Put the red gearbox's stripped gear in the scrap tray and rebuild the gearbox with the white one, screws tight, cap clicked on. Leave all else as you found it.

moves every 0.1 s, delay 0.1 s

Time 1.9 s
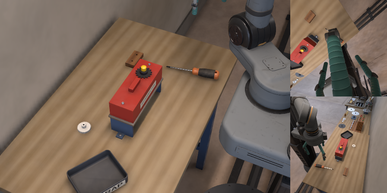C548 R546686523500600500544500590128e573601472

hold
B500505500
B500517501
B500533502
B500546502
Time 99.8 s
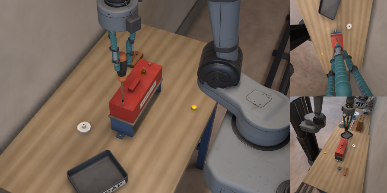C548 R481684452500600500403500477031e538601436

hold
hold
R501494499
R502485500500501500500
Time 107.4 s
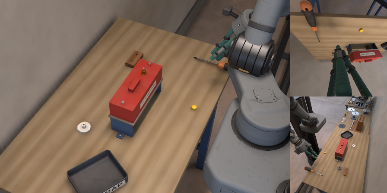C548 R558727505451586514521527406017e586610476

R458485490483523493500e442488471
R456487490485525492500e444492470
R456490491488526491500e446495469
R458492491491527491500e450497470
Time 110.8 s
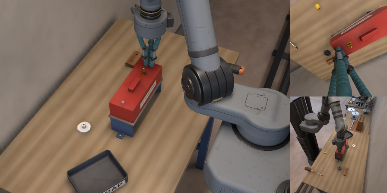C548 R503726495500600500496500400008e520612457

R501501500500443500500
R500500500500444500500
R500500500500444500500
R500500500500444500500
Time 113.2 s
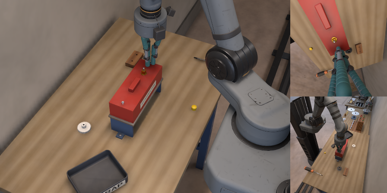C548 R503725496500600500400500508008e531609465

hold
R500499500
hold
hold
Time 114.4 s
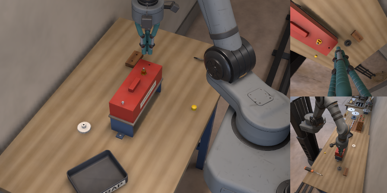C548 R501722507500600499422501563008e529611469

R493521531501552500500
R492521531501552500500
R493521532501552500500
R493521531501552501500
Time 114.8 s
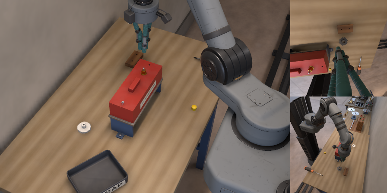C548 R497732520501600499490501600008e523621480

R493521531501552501500
R493521531501552500500
R493521531501552500500
R493520530501550500500
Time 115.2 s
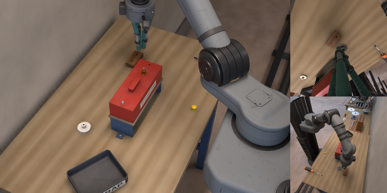C548 R495741534501600499564500577008e519634490

R494519525501545501500
R496518517501538501500
R498516508501528500500
R499513503502519500500
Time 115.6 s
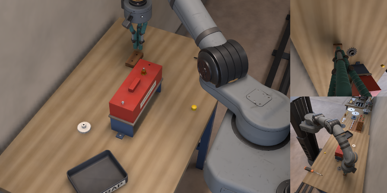C548 R493749543500600499597500523008e517649496

R499507501501511500500
R500502500
hold
hold
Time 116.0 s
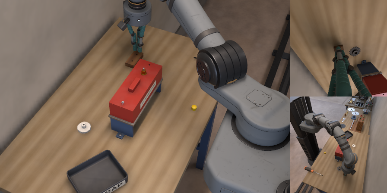C548 R493752544500600499600500509008e516652497

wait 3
R500500499
R499501497
R498502496
R498502496
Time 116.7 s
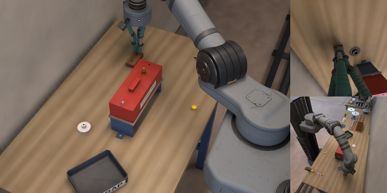C548 R493752543500600499600500509008e516651496

R499502496
R499502496
R499503497
R499504498
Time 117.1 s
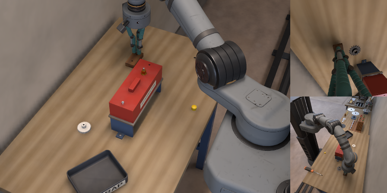C548 R492753541500600500600500509008e515650495

R499505499
R500505500
R500504500
R500504500
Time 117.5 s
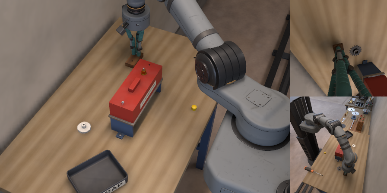C548 R492755541500600500600500509008e514652496

R500504500
R500500500
hold
hold
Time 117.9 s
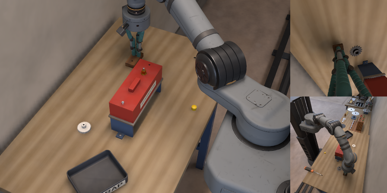C548 R492756541500600500600500509008e514652496

hold
hold
hold
R500500500500500500509
hold
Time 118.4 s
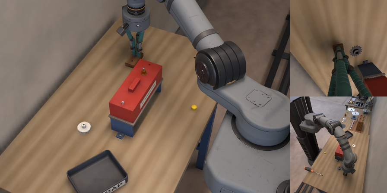C548 R492756541500600500600500509008e514652496

hold
hold
R500499500
R500493500
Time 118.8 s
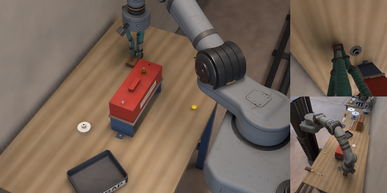C548 R492756541500600500600500509017e514652496

R500485499501501500500
R499476492500505500500
R498470483500511500500
R498469471500519500500
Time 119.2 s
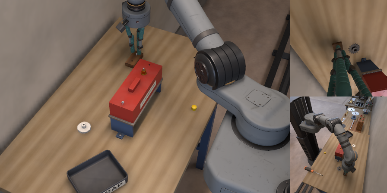C548 R492749539500600500600500506017e515646493

R497469462500525500500
R497470458499528500500
R497471457499528499500
R497471458499528499500
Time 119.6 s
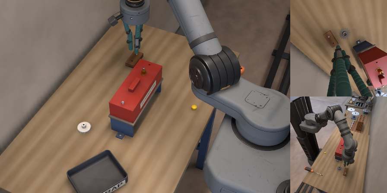C548 R490734522499600501594501467017e514626476

R497472457499528499500
R497478455498529500500
R497483453498529500500
R496488451499528499500
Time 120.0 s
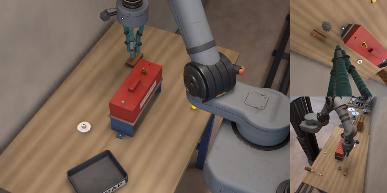C548 R489724505499600501575501434017e514617462

R496492449499528499500
R496494449499528499500
R497495449499528499500
R496496449499528499500
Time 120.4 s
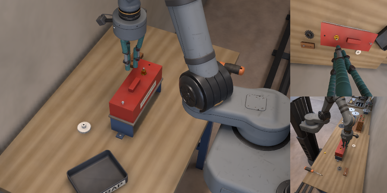C548 R487720484499600501541501409017e514610444

R496497449499528500500
R496498451499527500500
R497499454499525499500
R497502464499521499500
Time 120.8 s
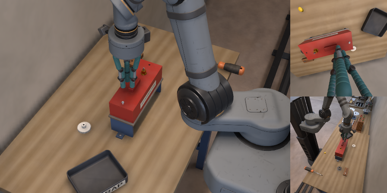C548 R485718461499600501500501400017e515606427

R498506475499517500500
R499510488499513500500
R500513497499510500500
R500509500
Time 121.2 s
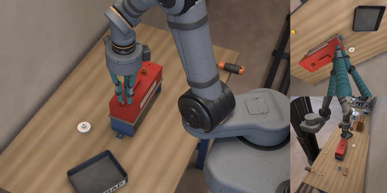C548 R484721450500600500473500404017e514606420

R500503500500501500500
hold
hold
hold
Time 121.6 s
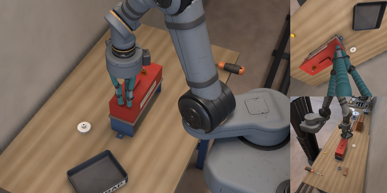C548 R484723449500600500469500405017e513607421

hold
hold
R495502504
R491505507
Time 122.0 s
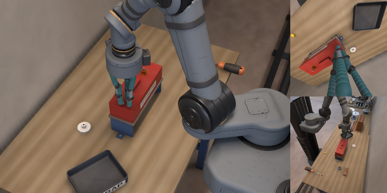C548 R484723450500600500469500405017e513607421

R492508506
R497509503500500500489
R499506500
hold
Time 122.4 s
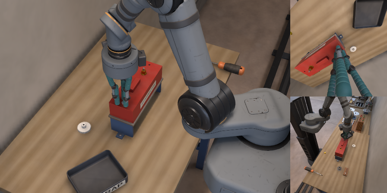C548 R481726452500600500469500405013e510609424

R500501500
hold
hold
R500500500500477500497
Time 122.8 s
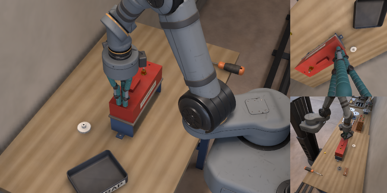C548 R481727452500600500469500405008e509609424

R500500500500454500500
R501500500500447500500
R501500500500446500500
R501500500500445500500
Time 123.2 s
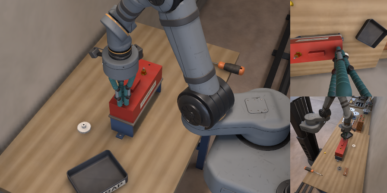C548 R481727452500600500533500405008e510608425

R501500500500446500500
R501500500500446500500
R501500500500446500500
R501500500500446500500
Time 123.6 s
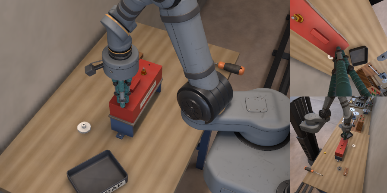C548 R481727452500600500592500460008e510607427

R501500500500446500500
R501500500500445500500
R501500500501446499500
R501500500501446499500
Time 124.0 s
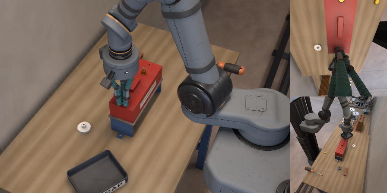C548 R482727452500600500591500541008e511606430

R500500500500446500500
R500500500499446500500
R500500500500446500500
R500500500500445500500
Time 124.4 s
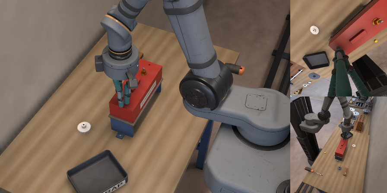C548 R481726452500600500532500595008e512606432

R500500500500445500500
R501500500500446500500
R501500500500446500500
R500499500500446499500
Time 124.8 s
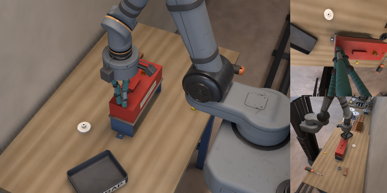C548 R481727452500600500443500582008e514606435

R500499500500446499500
R500500500500446500500
R501500500500446500500
R501500500500446500500
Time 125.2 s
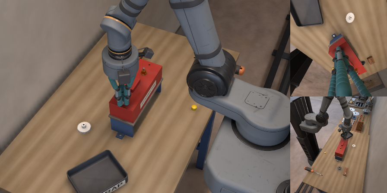C548 R481726452500600500403500523008e515606437

R501500500500449500500
R501498500500469500500
R501496500500490500500
R501495500
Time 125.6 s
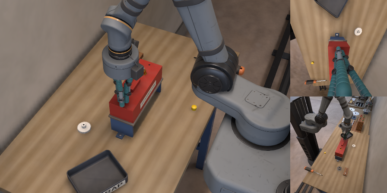C548 R482726452500600500406500465008e516606439

R499495500500500500500
hold
hold
R500500500
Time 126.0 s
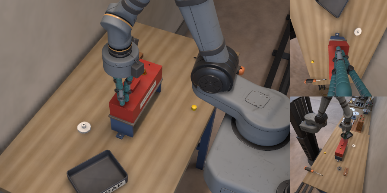C548 R482724452500600500406500465008e518605439

hold
R500499500
R500494501
R500488503500502500500
R501486511499508500500
R501488522499515500500
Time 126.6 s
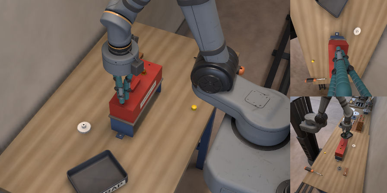C548 R482722452500600501406500466008e520605438

R501493535500524500500
R501499545500530500500
R501503549500533500500
R502505551500534500500
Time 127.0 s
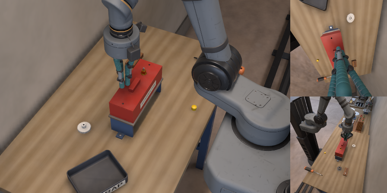C548 R482718469500600499400500506008e520607448

R502507551501534500500
R501509549501534500500
R501513547501534500500
R501518546501535500500
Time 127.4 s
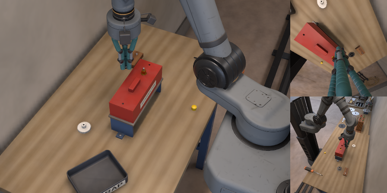C548 R483721488500600499413501550008e518611458

R501523545501534501500
R501526544501534501500
R501526542501534500500
R501527542501534500500
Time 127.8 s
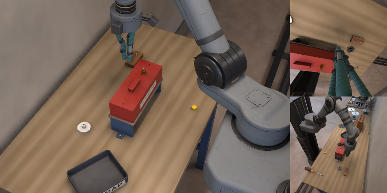C548 R484732511500600499456501590008e513624476

R500527543501534501500
R501527541501533501500
R500524534502529500500
R499522526502524500500
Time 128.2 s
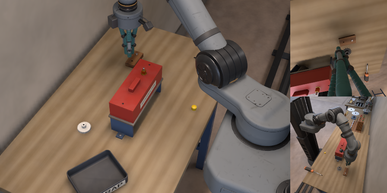C548 R485743527500600499500501600008e512636487

R498519514501518501500
R499516504501512501500
R499509500501506501500
hold
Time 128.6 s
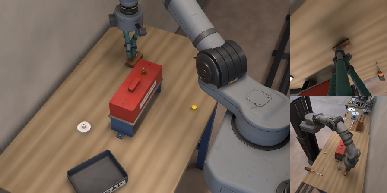C548 R486751534500600499530501596008e511646492

R499499500501500500500
hold
hold
hold
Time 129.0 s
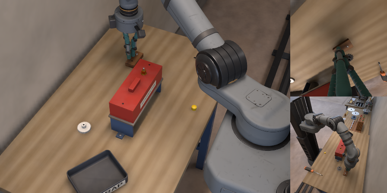C548 R485752534500600500531500595008e511646492

hold
R501501499
R502502498
R503503497
R503503497
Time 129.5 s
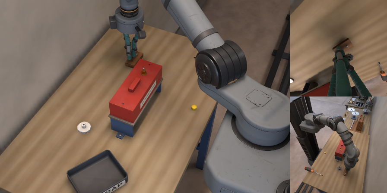C548 R486752533500600500531500595008e511646491

R503504497
R502504498
R501504498
R501505499
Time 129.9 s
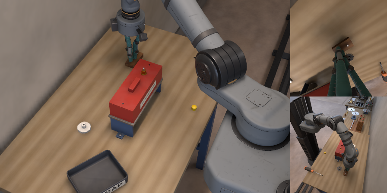C548 R487754532500600500531500595008e511645491

R500506500
R500500500
hold
hold
